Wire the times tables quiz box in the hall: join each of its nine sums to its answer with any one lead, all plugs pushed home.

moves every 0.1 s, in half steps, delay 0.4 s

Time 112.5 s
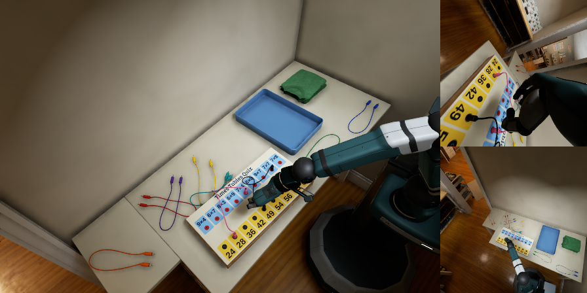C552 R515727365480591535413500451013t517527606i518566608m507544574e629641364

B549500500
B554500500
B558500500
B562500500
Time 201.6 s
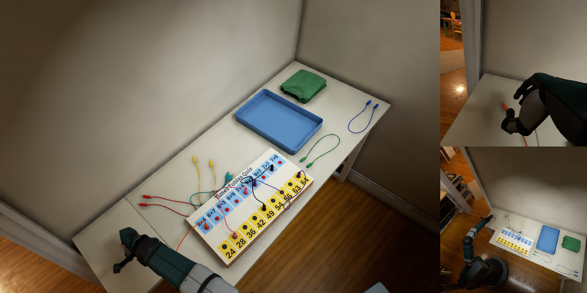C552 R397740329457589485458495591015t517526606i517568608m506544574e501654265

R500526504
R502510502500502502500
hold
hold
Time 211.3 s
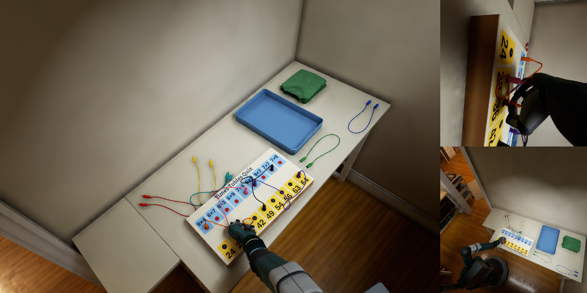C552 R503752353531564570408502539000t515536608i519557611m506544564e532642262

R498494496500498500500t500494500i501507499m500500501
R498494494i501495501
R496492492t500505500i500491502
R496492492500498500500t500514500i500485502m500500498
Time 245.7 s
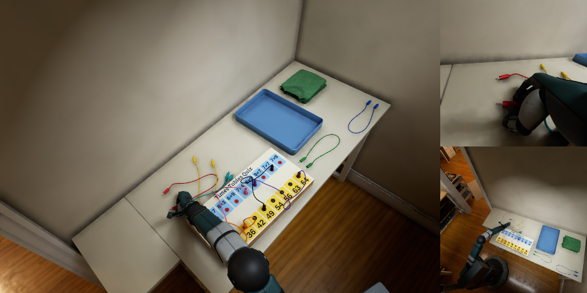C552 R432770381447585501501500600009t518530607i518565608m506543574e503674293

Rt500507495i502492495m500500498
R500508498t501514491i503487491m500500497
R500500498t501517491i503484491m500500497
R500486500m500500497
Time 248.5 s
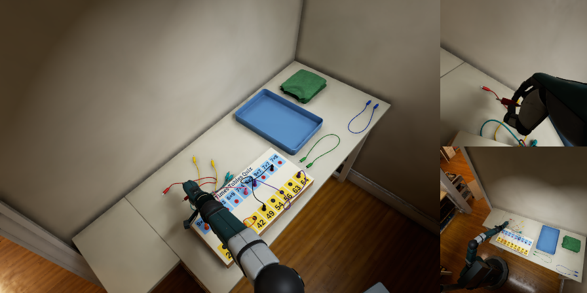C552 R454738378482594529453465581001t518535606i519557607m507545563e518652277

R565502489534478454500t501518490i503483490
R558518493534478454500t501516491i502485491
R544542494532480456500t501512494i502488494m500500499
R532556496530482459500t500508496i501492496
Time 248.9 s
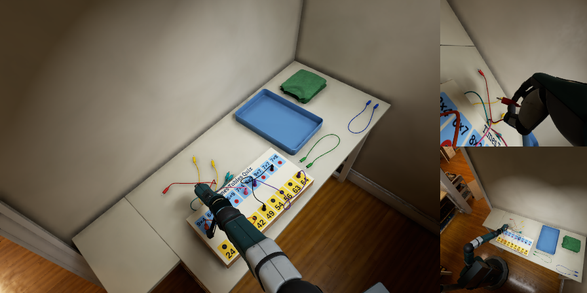C552 R471731375503585552429465561001t519535606i519557607m507545563e526645268

R520558497521486471500
R510546498511494485500
R504526500504498494500m500500501
hold
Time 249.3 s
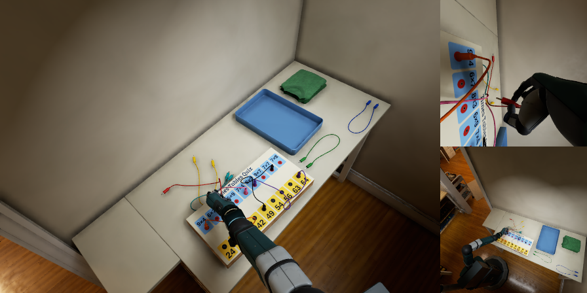C552 R484734374519565574411480540001t519535606i519557607m507545562e528644266

hold
hold
hold
hold
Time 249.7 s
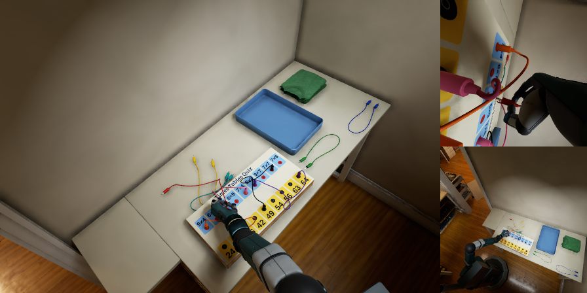C552 R486743374523553581406490533002t518535607i519557607m507545562e526647272

R500506496502496494500
R500514494506494490500
R498518496
R500518498502498498500
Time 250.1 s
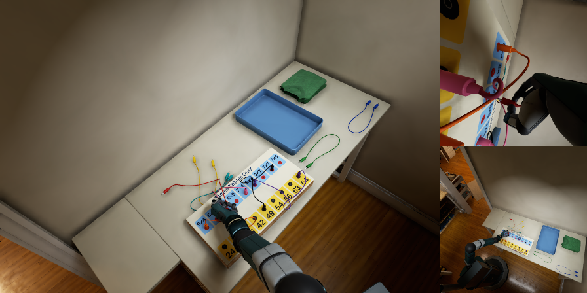C552 R486743374523553581406490533002t518535607i519557607m507545563e526647272

R500514500
R500510500
R500508500
R500506500
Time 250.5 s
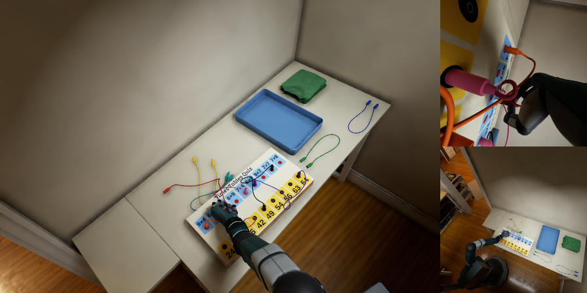C552 R486746373523550583405493530002t518535607i519557607m507545563e525648273

Rt501510495
hold
Rt501511494i502490494
Rt501513492i502488493
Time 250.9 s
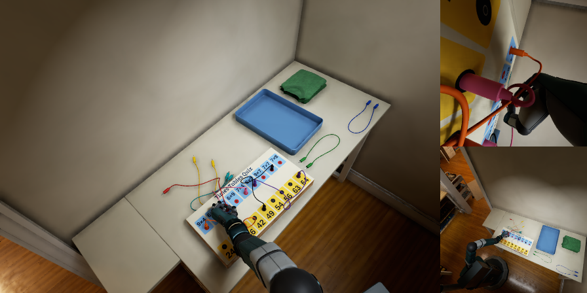C552 R486748373523550584405494530002t518535607i519557607m507545563e524649275

Rt502516491i503486492
R502504500t501517490i502484490
R502506500t502518489i500483488
R500510500
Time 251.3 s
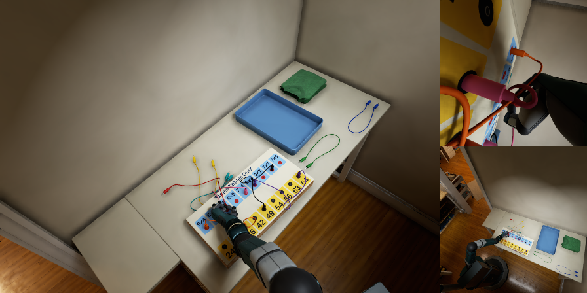C552 R486749373523550584405494530001t518535607i519557607m507545563e524649275

R500516500
R500520498
R500520498
R500522498
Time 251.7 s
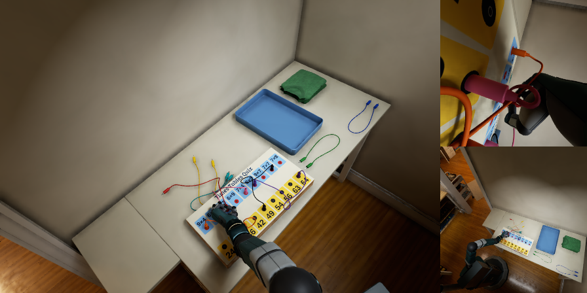C552 R486749373523550584405493530001t517535606i518557608m507545563e524649276

R500524500
R500522500
hold
hold
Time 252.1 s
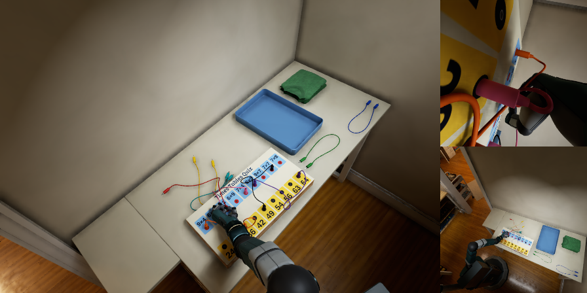C552 R486751372523549584405493530001t516536606i518557608m507545563e523650277

hold
R500508500t503509495i502491495
R500500500t501500500i500499500
R502498500t500498500i500502500
R502496500t499496501i499504500
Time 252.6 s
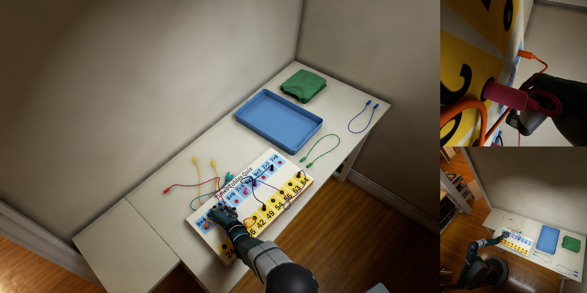C552 R486752373523549584405493530001t515535606i518557608m507545563e523651278

R500496500t499489499i498512499m500499503
R500496498t499477504i497524502m500499506
R500496496t499479509i497523509
R498494494i498515508m500500506
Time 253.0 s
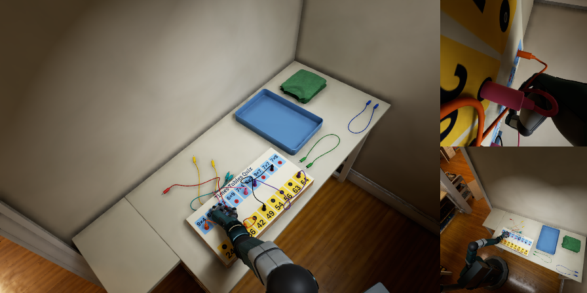C552 R486752372523550584405494530003t515534606i518559608m507545563e523651277

R498492494t499495505m500500505
R498492492500498500500m500499505
R498494492
R498494492t502500500
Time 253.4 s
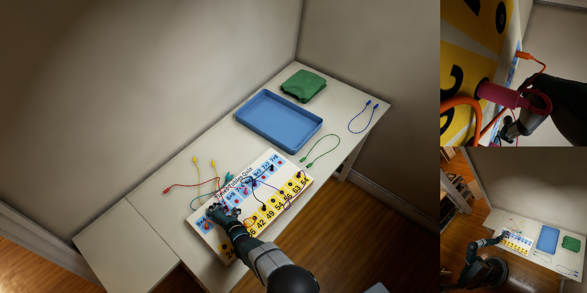C552 R486751372522550584405493529036t514512612i515582614m507544568e523650277

R498492494
R498492494
R498492492500498500500
R496490490
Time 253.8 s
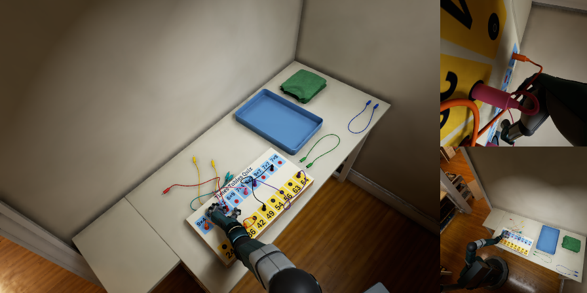C552 R486750370522550584404494529040t513510615i515585616m507543574e524649275

R497486488
R497482488500498500500
R497474488
R497468488500498500500
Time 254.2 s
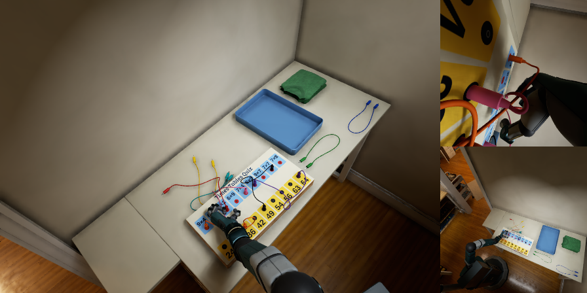C552 R485748369521550584404493528039t515509615i515585616m507543574e524648273

R497462486
R497456486500498500500
R497450486
R497450486500498500500
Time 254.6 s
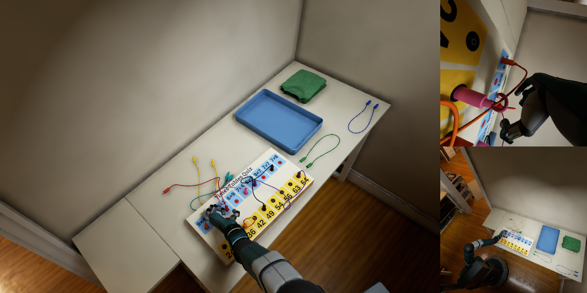C552 R484743366520550584404493527040t515509615i515585616m507543574e526646269

R498462490
R498476494
R498488498
hold
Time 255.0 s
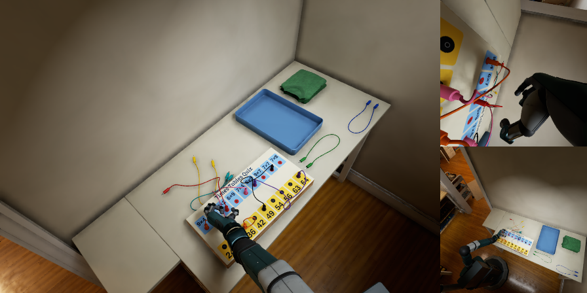C552 R484733363519550585404493525040t515509615i515585616m507543574e530642260

hold
hold
R498482502496502502500t502510492i502488491
R494462506492504508500t502512491
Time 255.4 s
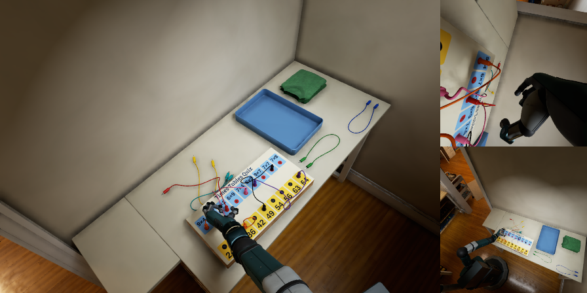C552 R483728362518550585403493525040t515509615i515585616m507543574e532640255

R483456511479510521500t501510492i501490493
R469460523468518532500t500501499i500501499
R450476534462520538500t500506498i501494498m500500498
R436498543462522538500t500502500i500498500m500500501
R426516548462522536500t500504498i501494498m500500499
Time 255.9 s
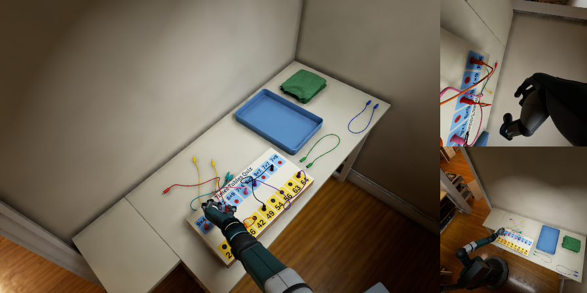C552 R482723362518555582404490528024t517519608i517574608m507543574e533639253

R419528552464522536500t500499500i500501501m500500501
R413538554464522534500
R411544554466522532500t500499500
R411548554466524530500
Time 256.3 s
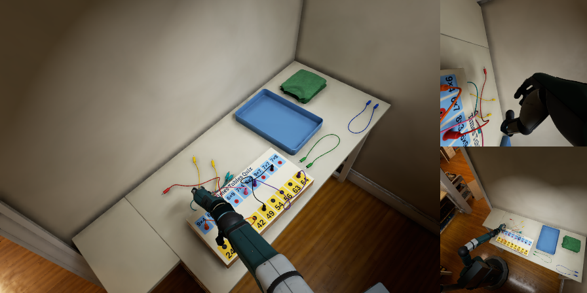C552 R471721370510579561415475547018t516523606i517570607m507543573e530641258

R413552554466526530500
R417556552469528529500
R421560550469528529500
R426562546467532528500
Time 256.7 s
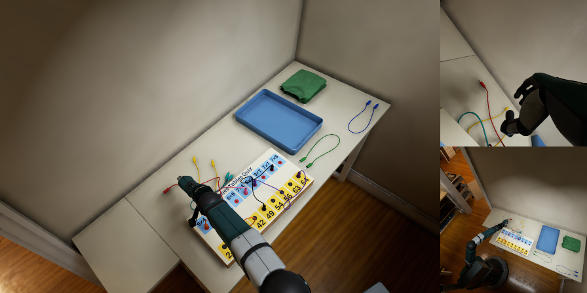C552 R452730381497593536433472568019t516523606i517571608m507543574e519650274

R434564543467534526500
R448566536469536527500
R463564526471536525500
R477554517479526517500
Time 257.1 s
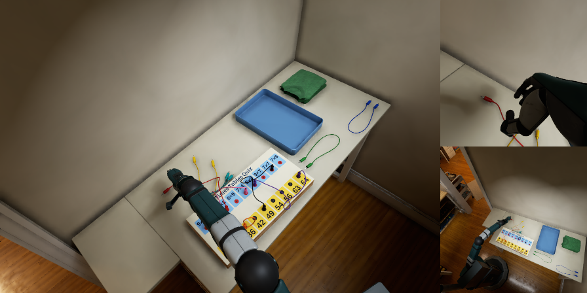C552 R434742392482598513455480587019t516523606i517571608m507543574e507667290

R490540508490516510500
R498520502496508506500
R500506502
hold
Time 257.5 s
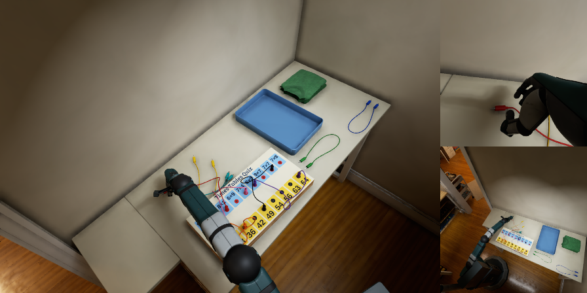C552 R423756398466594496482497598019t516523606i517571608m507543574e499688300

hold
R496512502
R492524506
R486536509500498500500
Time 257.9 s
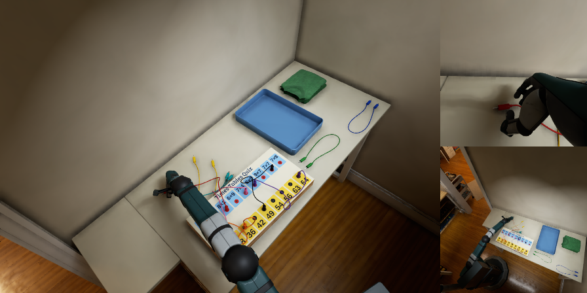C552 R422760399462593495487500599019t516523606i517571608m507543574e498693302

R486540509t501504500i500495500
R490534508
R494520504t501504500i501495500
R498508502t501503500i501495500
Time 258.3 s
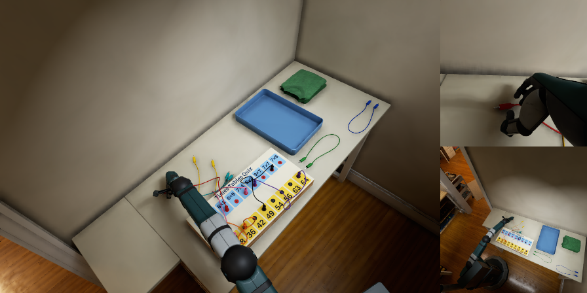C552 R421763400462593495487500599019t516523606i517571608m507543574e497696302

hold
R500500500t500502500i500497500
Rt500502500
R500498498500508510500t500503500
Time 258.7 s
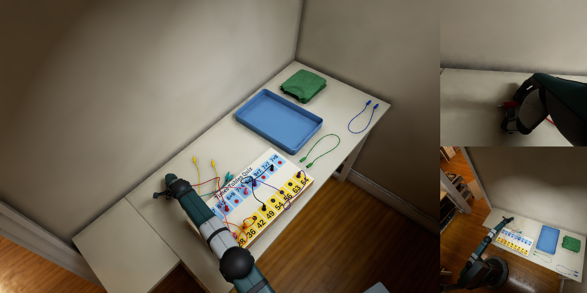C552 R419770401463593495486500599013t517527606i518566608m507543574e495704304

R500500500497516518500t500501500i500497499
R502500500497512512500t500506497i501492496m500500498
R500500500500504504500t501511495i502488494m500500497
Rt501509496i501493496m500500497
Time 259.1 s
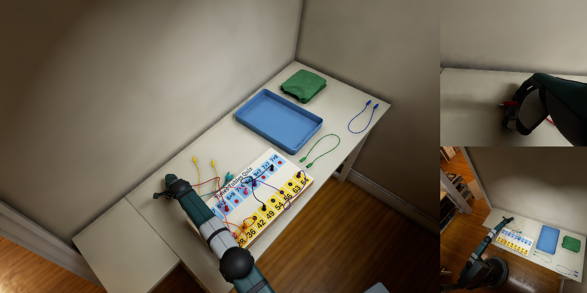C552 R419770401462592495487500599008t518530606i518562608m507543574e495705304

Rt501505499i501495499m500500497
Rt500502499i501497499
R502500500500502502500t499500499i500499499m500500501
R502500500500506506500t500498501i500501499
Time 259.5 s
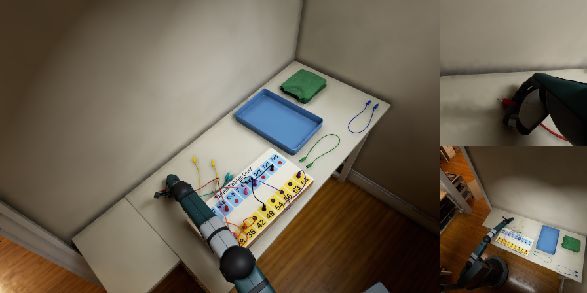C552 R419770401455589498494500600002t518533605i519557606m507543572e496701303

R500500500499512514500t499496501i499503499
R500502498501516522500
R502502498501518526500t500498499i500503500
R504506500501518526500t500505500i500498502m500500503
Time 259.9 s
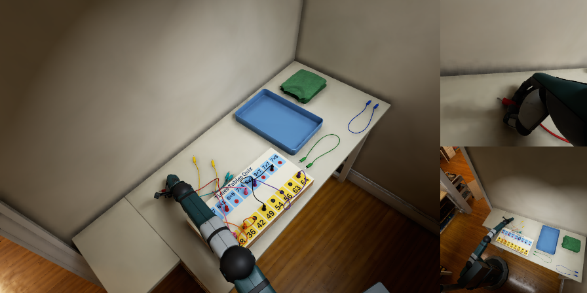C552 R419770401453588498495500600002t518534605i519558606m507543570e496701303

R502508500501512516500t500505500
R500510500500504506500t500504501
Rt500501499i500498499
Rt501510495i502491495m500500498
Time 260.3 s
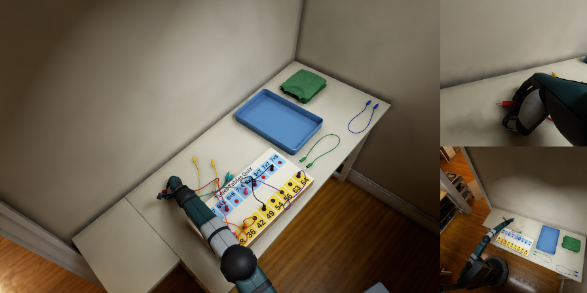C552 R419770401440580505508499600007t518530606i518561606m507543571e497696302

Rt501516491i503485491m500500497
Rt501518491i503484491m500500497
R500498500t501517491m500500497
R500488500m500500497
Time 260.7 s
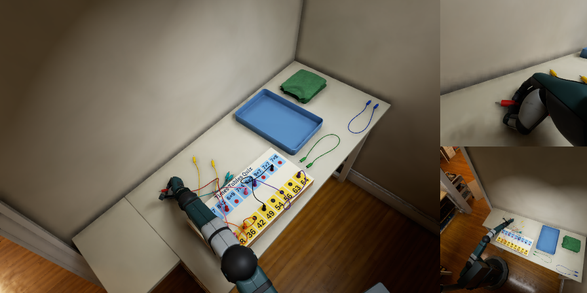C552 R419770401436576507511500599003t518533606i518559607m507543574e497696302

R500470500t501515491i503486492m500500497
R500458500t500511493i502490494m500500497
R500464500t499507496i501493497m500500497
R500476500m500500497
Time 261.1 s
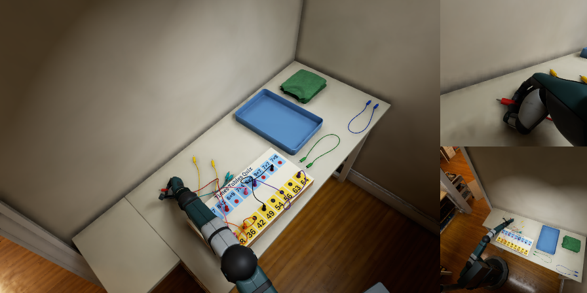C552 R419770401436576507511500599000t519535606i519557607m507543570e497696302

R500486500m500500497
Rt500507496
hold
Rm500501499
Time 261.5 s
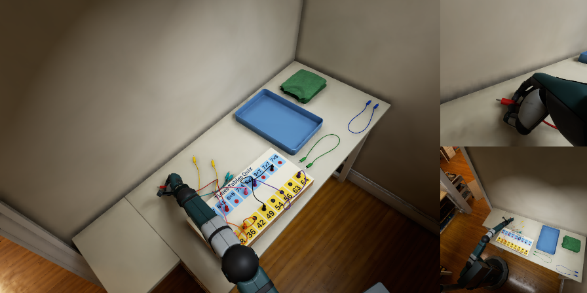C552 R419763401436576507511500599000t519535606i519557607m507543566e498692301

R500498496
R503494486504496496500
R507486472508490490500
R512472451515480483500
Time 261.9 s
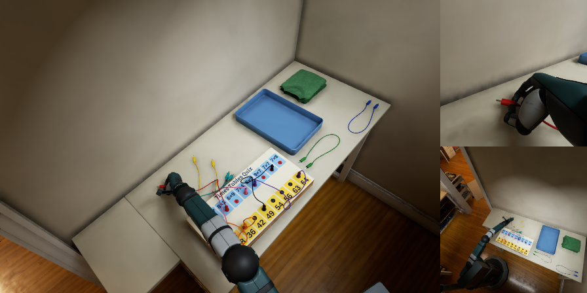C552 R419761401436576507511500599000t518535606i518557607m507543564e498691301

R517462429521472477500
R520456415525468473500t501509495i502493496m500501499
R520456411525466471500t501510494i502491495
R520456411525466471500t501512493i502489494
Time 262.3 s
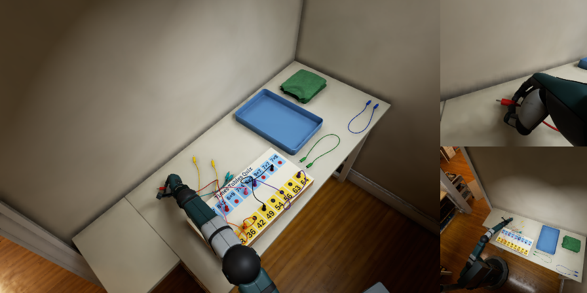C552 R420760397439579507505495600001t518535606i518557607m507544563e499687299

R518456409525466471500t501514492i502488493
R518456409527466471500t502516491i503486492
R520456411527464471500t501517489i503485490
R522456417530464469500
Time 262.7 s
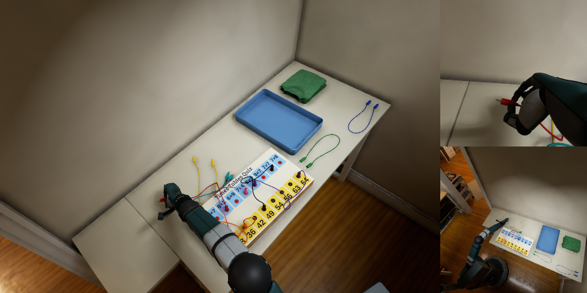C552 R425751379454588511479477595001t519535606i519557607m507545562e503669288

R528454427532466469500t502518489i504484490
R545456442534468468500
R568460459536472466500
R588466464534478466500
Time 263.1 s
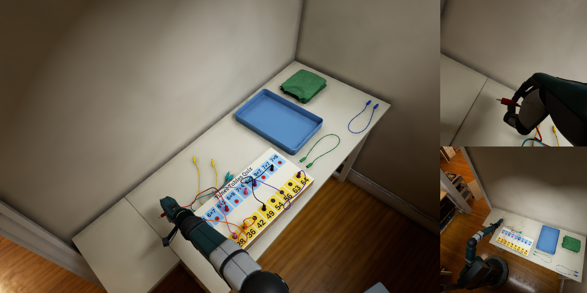C552 R431741361470593521450466580001t519535606i519557607m507545562e510654275

R602472463532482468500
R610480461530484467500
R612488463530486467500
R610502465530486465500
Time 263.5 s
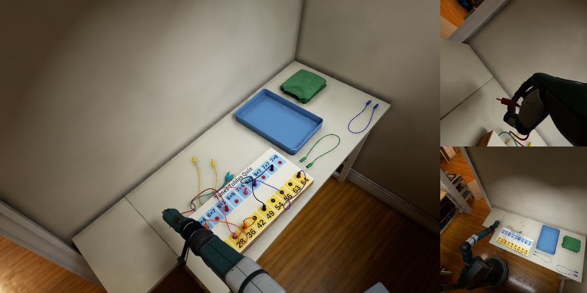C552 R443732350486590540426463556001t519535606i518557607m507545562e520645262

R604518467530486463500
R583548474530486463500
R561574483528486465500
R534570494517490477500t501516491i503485491
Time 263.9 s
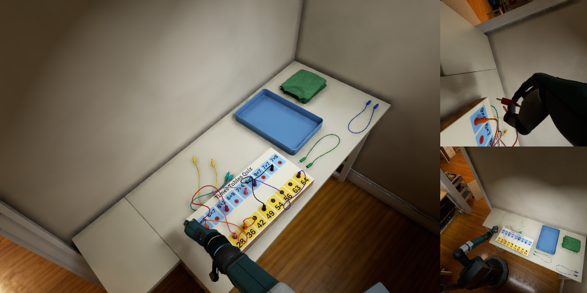C552 R467728342501580560412472539001t519535606i518557607m507545562e533638247

R516550499507496488500t500512494i502488494
R506526500t500508496i502492496m500500499
hold
Rm499500500
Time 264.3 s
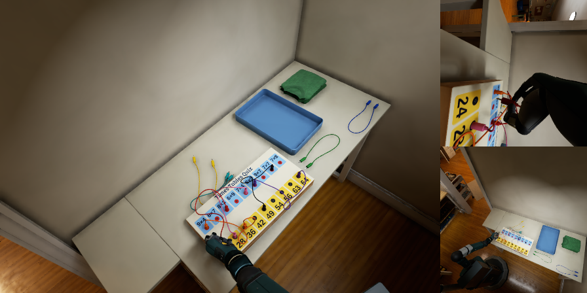C552 R483739337511564576404488524001t519536606i518557607m507545562e537637244

Rm500500501
R500500500
hold
R500502500502500500500
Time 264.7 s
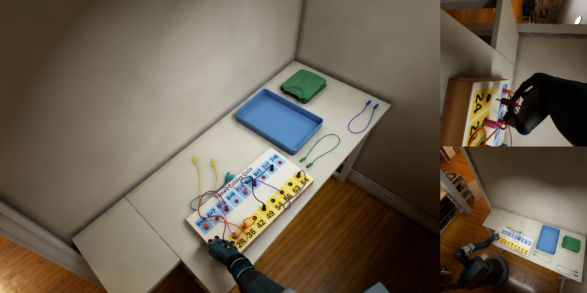C552 R484744337512563577403491523001t519535607i519557608m507545562e534638249

R500508498506498498500
R500514498506496496500
R498516498504496496500
R500516500
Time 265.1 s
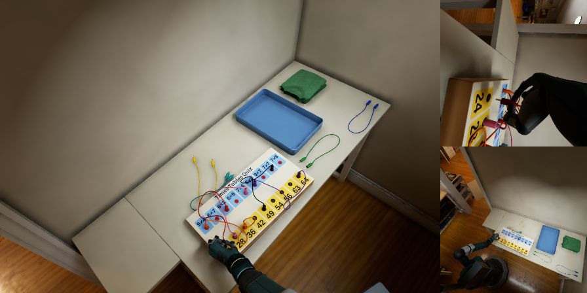C552 R484744337512563577403491523001t519535607i520557608m507545562e534638249

R500512500
R500510500
R500508500
R500506500
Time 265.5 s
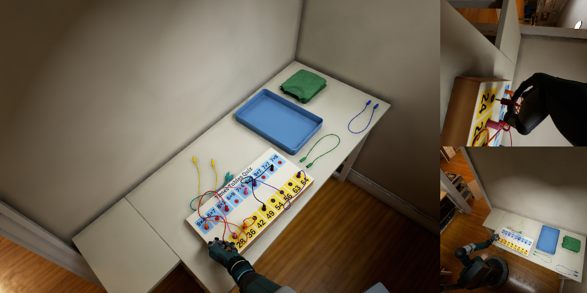C552 R484746336512560579402492520001t519535607i520557608m507545563e532639252

hold
hold
Rt501511494i501490494
R500504500t501513493i501488493
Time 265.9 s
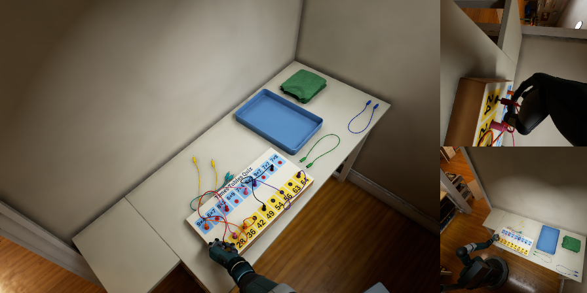C552 R484748337512560579402492521001t519535607i520557608m507545563e530640254

R500506500t502515492i502486492
R500510502t502513493i502488493
R500516502t502515492i503486492
R500520500t502517490i503485490
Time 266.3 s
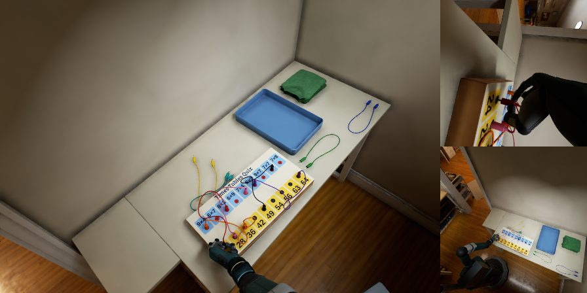C552 R484749336512560579402492521001t519535607i519557608m507545563e530640254

R500522500t503518489i504484489
R500522500
R500522500i504483489
R500516500t504518490i504484490
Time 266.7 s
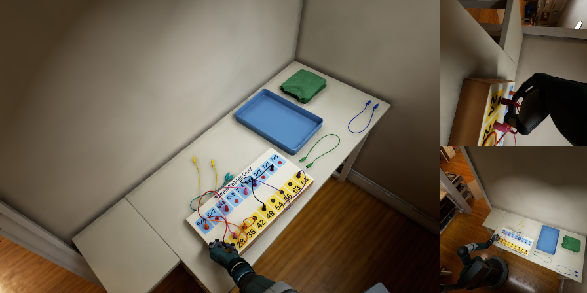C552 R484750337512560579402492520001t518535606i518557607m507545563e529640256

R500518500
hold
hold
hold
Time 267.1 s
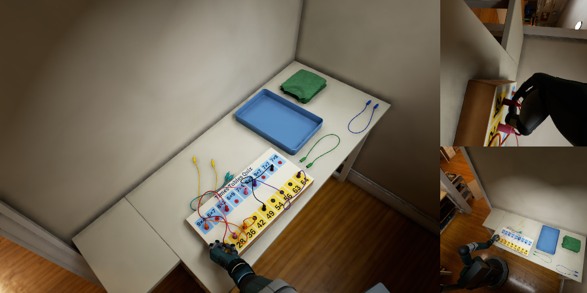C552 R484752336512559580402492520001t516536606i518557607m507545563e528641258

R500506502t503509496i502491495
R500500502t501500500i500499500
R500498502t500498501i500502500
R500496502t499496501i499504500
Rt499489500i498512500m500499503
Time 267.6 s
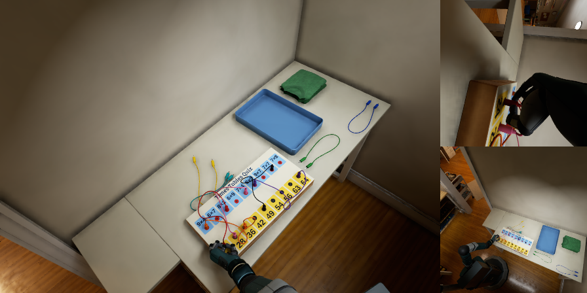C552 R484753336512560579402492520000t514536605i518558608m507545563e527642259

Rt498477504i497524503m500499506
R500498500t499481505i497521505
Rt500488505i499513504m500500506
Ri500503502m499500506
